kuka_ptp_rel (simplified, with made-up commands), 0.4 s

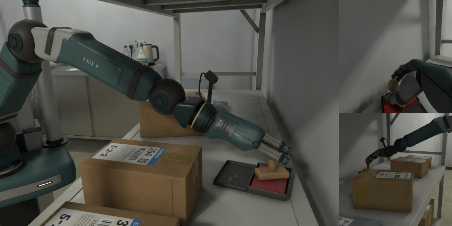R joints -38 33 83 2 67, 634 500 978, 13 81 -57, 99 -16 0, 42, tips 15 18 124, 24 75 126, 6 75 125. Torso joints 457. Camera 949 78 1206, -83 49 -28, 52 85 -4

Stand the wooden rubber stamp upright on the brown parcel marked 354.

PTP_REL {A1 0.11, A2 -0.09, A3 0.14, A4 -0.06, A5 -0.05}
GRIP(25.8)
SET_thumb({thumb_x -0.1, thumb_y 7.8, thumb_z 0.1})
SET_index({index_x 0.0, index_y -10.3, index_z 0.0})
SET_middle({middle_x 0.0, middle_y -8.6, middle_z 1.2})
